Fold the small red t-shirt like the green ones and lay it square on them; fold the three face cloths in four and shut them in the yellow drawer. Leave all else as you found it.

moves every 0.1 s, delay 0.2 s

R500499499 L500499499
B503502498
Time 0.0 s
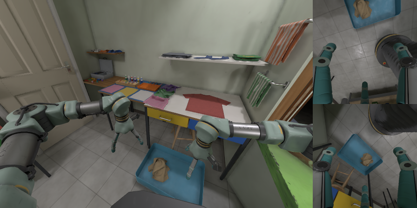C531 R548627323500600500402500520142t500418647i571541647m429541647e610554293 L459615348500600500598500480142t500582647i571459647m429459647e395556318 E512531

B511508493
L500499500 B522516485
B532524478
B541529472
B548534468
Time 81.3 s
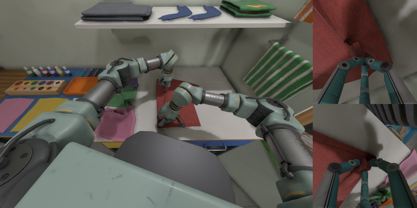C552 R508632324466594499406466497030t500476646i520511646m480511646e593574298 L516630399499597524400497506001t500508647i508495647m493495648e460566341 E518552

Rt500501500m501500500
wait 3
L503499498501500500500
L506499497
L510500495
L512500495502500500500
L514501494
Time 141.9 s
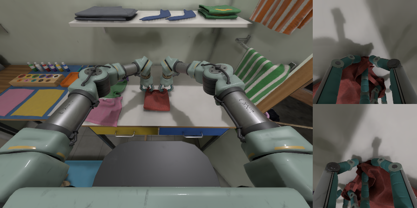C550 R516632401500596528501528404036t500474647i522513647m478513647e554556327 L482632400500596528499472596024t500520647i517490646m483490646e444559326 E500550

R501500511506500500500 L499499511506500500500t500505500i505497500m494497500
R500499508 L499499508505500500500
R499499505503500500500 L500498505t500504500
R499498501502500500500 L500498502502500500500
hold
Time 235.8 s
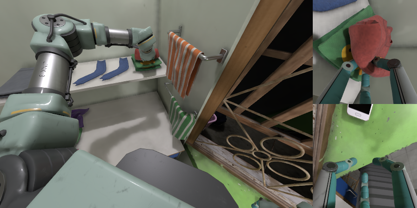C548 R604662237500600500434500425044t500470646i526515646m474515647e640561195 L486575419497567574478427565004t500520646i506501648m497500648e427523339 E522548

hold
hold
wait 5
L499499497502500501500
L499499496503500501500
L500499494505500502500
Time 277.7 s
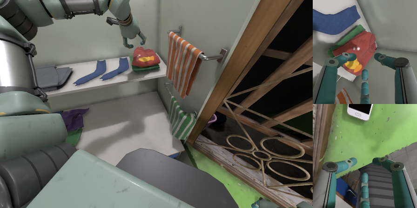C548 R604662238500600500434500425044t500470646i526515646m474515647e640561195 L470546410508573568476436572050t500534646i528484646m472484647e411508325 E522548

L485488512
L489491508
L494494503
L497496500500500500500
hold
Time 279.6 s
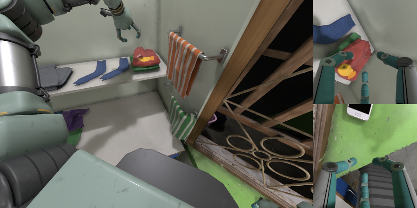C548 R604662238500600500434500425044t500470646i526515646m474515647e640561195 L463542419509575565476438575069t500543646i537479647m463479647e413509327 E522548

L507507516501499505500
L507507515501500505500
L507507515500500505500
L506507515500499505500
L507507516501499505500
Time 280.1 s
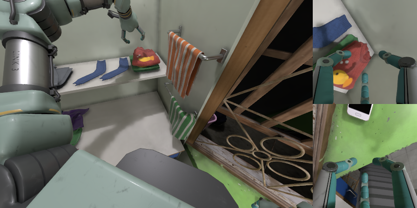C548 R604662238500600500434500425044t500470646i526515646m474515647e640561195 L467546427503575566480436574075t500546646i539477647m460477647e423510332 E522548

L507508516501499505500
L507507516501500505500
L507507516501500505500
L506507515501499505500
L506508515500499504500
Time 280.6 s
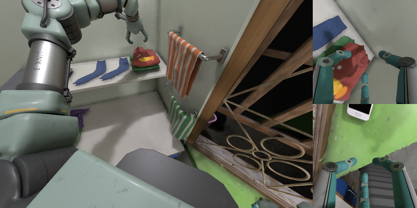C548 R604662237500600500434500425044t500470646i526515646m474515647e640561194 L470550435496575566485434574076t500546646i539477647m460477647e434513337 E522548

L505510513500499503500
L504512511500500502500
L501515508501500502500
L499517506
L498518505
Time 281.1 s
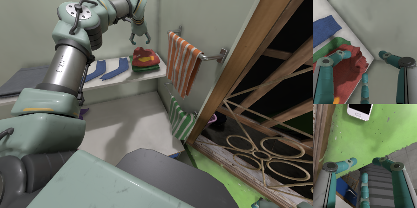C548 R604662237500600500434500425044t500470646i526515646m474515647e640561194 L473554442491575566488434574076t500546646i539477647m460477647e447518340 E522548

L498519504
L499519502
L499519501
L499517500
L498515499
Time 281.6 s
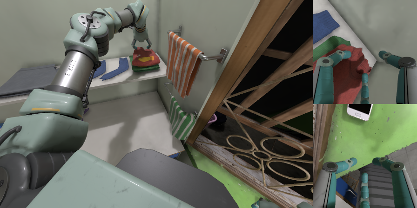C548 R604662237500600500434500425044t500470646i526515646m474515647e640561194 L473562445490574566489433573076t500546646i539477647m460477647e449524342 E522548

L498511498
L497507498
L498504498
hold
Li501499500
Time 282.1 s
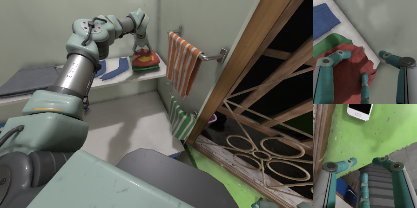C548 R604662237500600500434500425044t500470646i526515646m474515647e640561194 L473570446490574566489433573075t500546646i539478647m460477647e447527343 E522548

hold
Li501498500m500499500
hold
hold
Li501497500
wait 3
L498501498
L498502498
L498503498
L498503499
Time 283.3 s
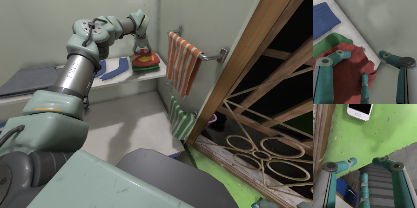C548 R604662237500600500434500425044t500470646i526515646m474515647e640561194 L473570446490574566489433573076t500546646i540477646m460477647e447527343 E522548

L498503499
Li501497501
L499503499m500499499
Li502496501
hold
L498502499i502495501m499498500
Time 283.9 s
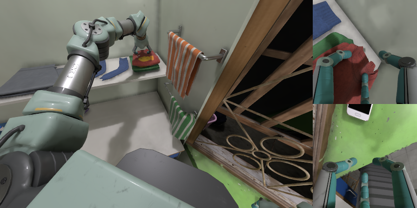C548 R604662238500600500434500425044t500470646i526515646m474515647e640561195 L473571446490574566489433573075t500546646i539479646m461478646e447528344 E522548

hold
Li502494501m499498501
hold
Lm499498501
Li502493501
hold
hold
Li502493500m499498500
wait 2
Li502493500
Lm498497500
hold
Li503492501
hold
Lm499498501
hold
Lt500506500i508489500m493495500
L497502500t500514500i518484499m484490499
L497501500t500517500i524480497m478487498
L497500500i524480497m479487498
L496501500i522482495m483489497
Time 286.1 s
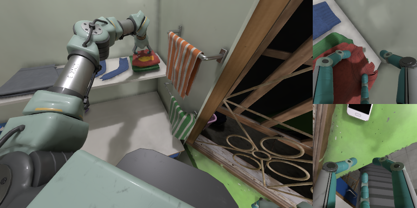C548 R604662238500600500434500425044t500470646i526515646m474515647e640561195 L473571446490574567490433573084t500551646i542476647m456474647e447528344 E522548

L496501501i518485495m486491497
L496501501
L496501501i513491496m492495498
L495501500i511493497m495496499
L495501499i510495497m497498499
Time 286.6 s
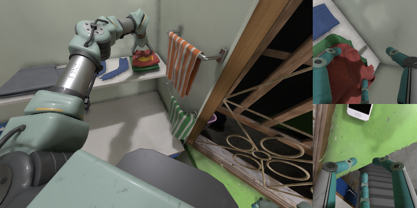C548 R604662238500600500434500425044t500470646i526515646m474515647e640561195 L473569447490574566490433573120t500564646i558463646m439465646e449528344 E522548

Li509497498m499499499
L496501499i508498498m500500499
Li507499499m501501500
Li506500499m501501500
Li505501500m501501501
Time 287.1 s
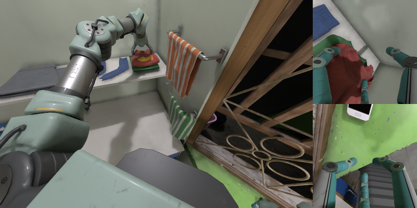C548 R603662238500600500434500425044t500470646i526515646m474515647e640561195 L472569447490574566489433573120t500564646i560462645m440465645e449528344 E522548

Li503502500m501501501
Li502502500m500501500
L497499499i501502500m500501500
L497493497i500502500m500501500
L498486494i499502500
L499479488i498502500m500501500
L500476480i496501500
L501479471i496501500m501500500e479473490
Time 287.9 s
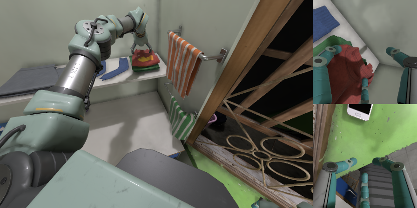C548 R604662237500600500434500425044t500470646i526515646m474515647e640561194 L472568447490574566489433574116t500564646i561466646m444467646e449527343 E522548

L502485465m501500500
L503490462i498500501
L503492462
L503493466e480491492
L502493471
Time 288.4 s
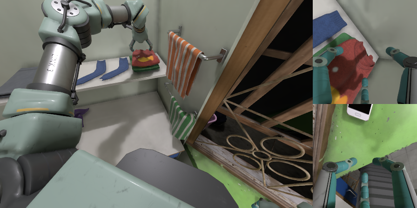C548 R604662237500600500434500425044t500470646i526515646m474515647e640561194 L474560435490574567489433573113t500564646i556468646m444468646e438515338 E522548

L501494478
L501495484
L500497491
hold
hold
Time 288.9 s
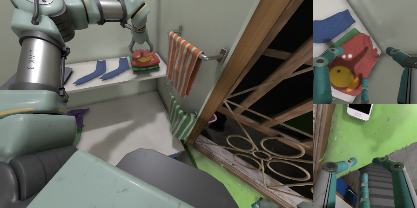C548 R604662238500600500434500425044t500470646i526515646m474515647e640561194 L475557423490574567489433573113t500564646i556468647m444468646e430510334 E522548

hold
L500500496t500492500i493504500m508504500
L503500493t500489500i490506500m511506500
L505501489t500490500i490506500m511506500
L507501487t500493500i491505500m505503500
L508501486i496502500m505503500
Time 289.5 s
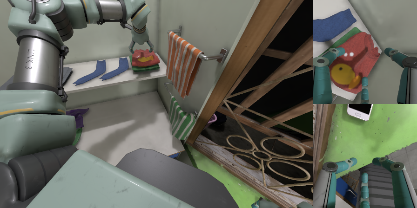C548 R604662238500600500434500425044t500470646i526515646m474515647e640561194 L476557421490574566489433573101t500558646i551471647m450471646e430510334 E522548

L509501486t500496500i496502500
L509502486t500504500i496502499m505503500
L508502486t500494500i485509498m515509498
L507502487t500496500i496502500m504502500
L505501489t500486498i489506498m511507498
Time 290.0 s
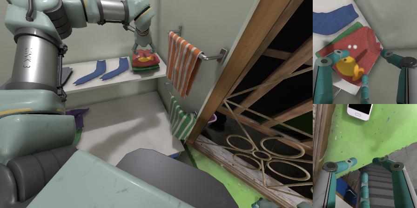C548 R604662238500600500434500425044t500470646i526515646m474515647e640561194 L480558416490574566489433573084t500550646i543475647m457475646e430508333 E522548

L504500492t500500501i507496501m493496501
L502500494t500503501
Lt500506501
hold
L499499499
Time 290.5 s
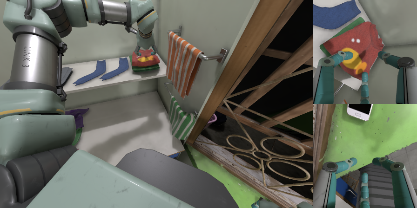C548 R604662238500600500434500425044t500470646i526515646m474515647e640561194 L483559411490574566489433573072t500546647i538478646m463478646e431507333 E522548

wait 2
L498501499
L498505499
L498509499
L499512499
L499513499
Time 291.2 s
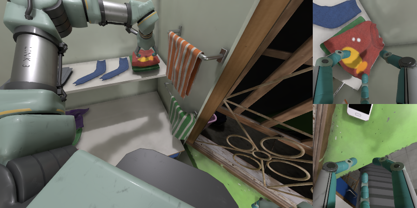C548 R604662238500600500434500425044t500470646i526515646m474515647e640561194 L484560411490574566489433573079t500548647i541476647m459476647e431508333 E522548

L499513499
L498513499
L498513499
L498512499
L499510499
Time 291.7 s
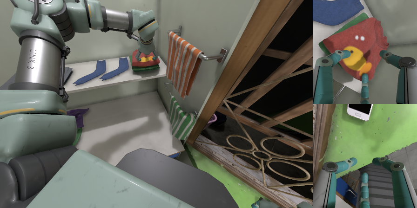C548 R604662238500600500434500425044t500470646i526515646m474515647e640561194 L484567411490574566489433573079t500548647i541476647m459476647e430511335 E522548

L499507499
L499505499
L498503499m499499500
hold
Li501497500
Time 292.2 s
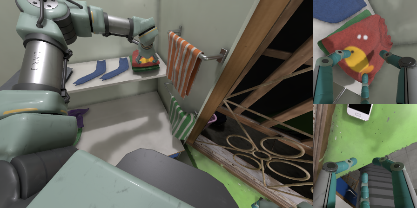C548 R604662238500600500434500425044t500470646i526515646m474515647e640561195 L484571411490574566489433573079t500548647i541477647m459477646e430513336 E522548

Lm499497500
Li501496500
Lm498497500
hold
Li501496501m498497501
Li501495501m498496501
L499497499
L499492499i502495500
L499486499
L499481499
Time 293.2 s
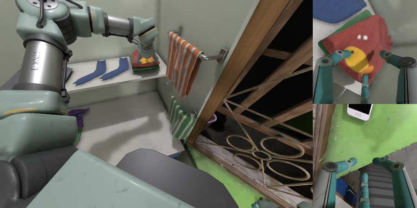C548 R604662238500600500434500425044t500470646i526515646m474515647e640561195 L484570411490574566489433573080t500548647i541476647m458476647e430513336 E522548

L499477499i501499500m500500499
L498477500i500502500m501502499
L496483506i499503500
L494491513
L492497519
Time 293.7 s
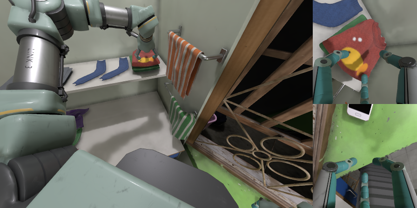C548 R604662238500600500434500425044t500470646i526515646m474515647e640561194 L483562411490574566489433573082t500548647i543474647m458475646e430509334 E522548

L492499520
L492499520
L492499519
L491498519
L492499518
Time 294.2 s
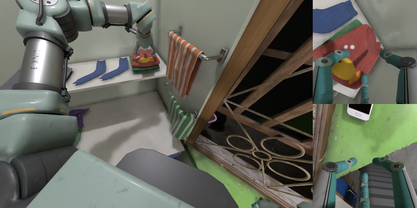C548 R604662237500600500434500425044t500470646i526515646m474515647e640561194 L481561420490574566489433574081t500548647i542475647m458475646e432511335 E522548

L493503515
L495509511
L497515505
L498517502
L498518499
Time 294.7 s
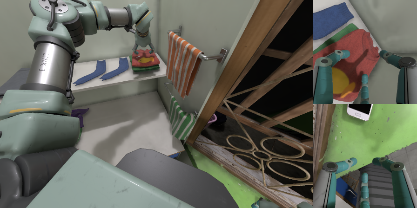C548 R604662238500600500434500425044t500470646i526515646m474515647e640561194 L478563427490574566489433574081t500548647i542475647m458476646e434515337 E522548

L498516499
L498512498
L499508498
hold
hold
